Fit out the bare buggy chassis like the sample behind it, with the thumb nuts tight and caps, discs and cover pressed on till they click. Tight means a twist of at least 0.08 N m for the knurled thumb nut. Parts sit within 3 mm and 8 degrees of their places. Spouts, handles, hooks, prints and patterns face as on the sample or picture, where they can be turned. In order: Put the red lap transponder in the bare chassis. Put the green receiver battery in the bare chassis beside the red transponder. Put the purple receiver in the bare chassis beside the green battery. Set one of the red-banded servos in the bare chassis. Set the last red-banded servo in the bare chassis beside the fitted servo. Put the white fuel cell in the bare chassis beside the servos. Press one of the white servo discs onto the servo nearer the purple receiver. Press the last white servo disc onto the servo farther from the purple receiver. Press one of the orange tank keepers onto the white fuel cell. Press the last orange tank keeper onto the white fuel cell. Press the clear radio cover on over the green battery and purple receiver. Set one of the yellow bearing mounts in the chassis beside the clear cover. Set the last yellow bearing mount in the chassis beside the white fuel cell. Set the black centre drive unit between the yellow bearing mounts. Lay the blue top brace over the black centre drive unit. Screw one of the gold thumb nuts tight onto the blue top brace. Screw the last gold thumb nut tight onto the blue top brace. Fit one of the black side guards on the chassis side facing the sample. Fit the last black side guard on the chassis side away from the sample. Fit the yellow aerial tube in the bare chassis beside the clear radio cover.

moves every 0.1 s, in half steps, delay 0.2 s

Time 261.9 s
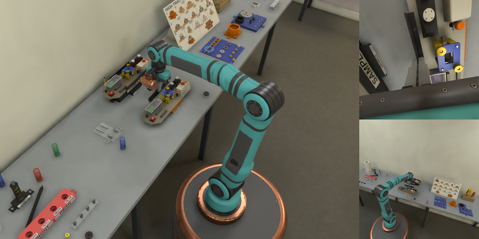C547 R490801583499600500586500449001

R502528499
R502522499
R502518499
R503516498
R503512498
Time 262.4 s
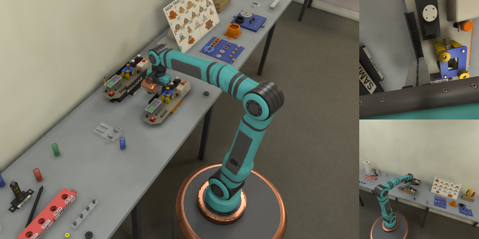C547 R491806583499600500586501449001

hold
hold
R503502498500498500513
hold
hold
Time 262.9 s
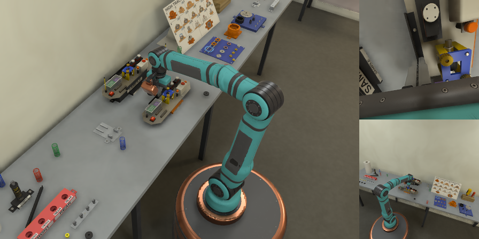C547 R491808583499600500586501450003

R501498497500500500500
hold
hold
R502496499
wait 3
R502478499
R498458497
R488436479502498499500
